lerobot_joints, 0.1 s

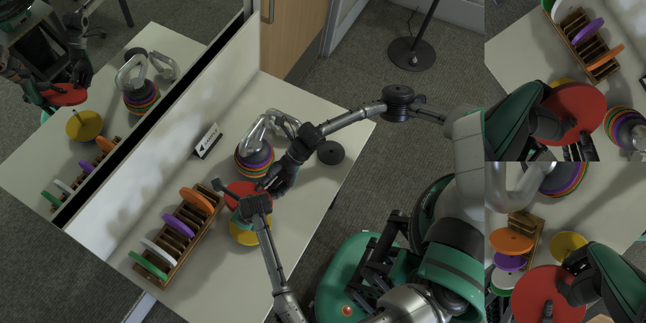R joints 70 19 -67 94 67 -65 173, 518 150 209, 29 93 -23, 0 -24 -97, 13, tips 17 37 122, 22 67 127, 3 63 126, -13 62 123, -27 58 109. L joints 112 65 -103 107 95 -72 134, 517 206 231, 20 -73 -65, -14 -68 72, 3, tips 22 -38 124, 23 -57 125, 4 -56 125, -12 -54 121, -27 -55 109. Torso joints 276. Base. Camera 264 560 1240, 29 -39 -87, -84 -55 -4
{"right_j1.pos": 69.5, "right_j2.pos": 18.6, "right_j3.pos": -66.9, "right_j4.pos": 94.4, "right_j5.pos": 66.9, "right_j6.pos": -64.9, "right_j7.pos": 172.5, "right_grip.pos": 14, "right_thumb_x.pos": 17.3, "right_thumb_y.pos": 36.9, "right_thumb_z.pos": 121.7, "right_index_x.pos": 21.8, "right_index_y.pos": 67.1, "right_index_z.pos": 126.5, "right_middle_x.pos": 3.3, "right_middle_y.pos": 62.7, "right_middle_z.pos": 125.8, "right_ring_x.pos": -12.7, "right_ring_y.pos": 61.6, "right_ring_z.pos": 122.6, "right_little_x.pos": -27.3, "right_little_y.pos": 58.4, "right_little_z.pos": 109.5, "left_j1.pos": 111.6, "left_j2.pos": 64.7, "left_j3.pos": -103.5, "left_j4.pos": 107.3, "left_j5.pos": 95.3, "left_j6.pos": -71.8, "left_j7.pos": 133.8, "left_grip.pos": 3, "left_thumb_x.pos": 21.7, "left_thumb_y.pos": -38.3, "left_thumb_z.pos": 123.9, "left_index_x.pos": 22.5, "left_index_y.pos": -56.7, "left_index_z.pos": 124.8, "left_middle_x.pos": 3.9, "left_middle_y.pos": -56.2, "left_middle_z.pos": 124.8, "left_ring_x.pos": -12.1, "left_ring_y.pos": -54.1, "left_ring_z.pos": 121.5, "left_little_x.pos": -27.2, "left_little_y.pos": -54.6, "left_little_z.pos": 108.7, "t1.pos": 275.6, "forward.pos": 0.0, "left.pos": 0.0, "turn_left.pos": 0.0}

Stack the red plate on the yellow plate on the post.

{"right_j1.pos": 70.1, "right_j2.pos": 16.6, "right_j3.pos": -66.1, "right_j4.pos": 93.2, "right_j5.pos": 65.3, "right_j6.pos": -70.5, "right_j7.pos": 172.5, "right_grip.pos": 0, "right_thumb_x.pos": 16.4, "right_thumb_y.pos": 60.5, "right_thumb_z.pos": 110.9, "right_index_x.pos": 20.4, "right_index_y.pos": 41.1, "right_index_z.pos": 117.4, "right_middle_x.pos": 4.7, "right_middle_y.pos": 52.1, "right_middle_z.pos": 120.8, "right_ring_x.pos": -11.7, "right_ring_y.pos": 54.2, "right_ring_z.pos": 119.5, "right_little_x.pos": -27.2, "right_little_y.pos": 58.3, "right_little_z.pos": 109.5, "left_j1.pos": 110.9, "left_j2.pos": 65.0, "left_j3.pos": -103.8, "left_j4.pos": 107.2, "left_j5.pos": 95.4, "left_j6.pos": -71.7, "left_j7.pos": 132.4, "left_grip.pos": 0, "left_thumb_x.pos": 11.0, "left_thumb_y.pos": -70.1, "left_thumb_z.pos": 106.7, "left_index_x.pos": 20.5, "left_index_y.pos": -39.7, "left_index_z.pos": 116.8, "left_middle_x.pos": 4.2, "left_middle_y.pos": -51.7, "left_middle_z.pos": 122.9, "left_ring_x.pos": -11.7, "left_ring_y.pos": -50.9, "left_ring_z.pos": 120.2, "left_little_x.pos": -27.9, "left_little_y.pos": -54.6, "left_little_z.pos": 108.4, "t1.pos": 275.7, "forward.pos": -0.1, "left.pos": 0.0, "turn_left.pos": 0.0}
